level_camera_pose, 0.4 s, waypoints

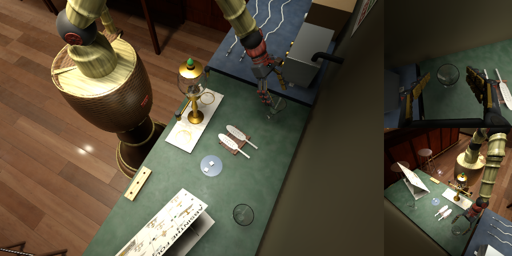R 315 843 567, 47 76 -44, -68 -1 -73, 100. Base. Camera 1862, -6 89 45, 100 6 0
R579711392547576456432499427100 B500500500

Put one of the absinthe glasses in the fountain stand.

R582721389547576455432500427094
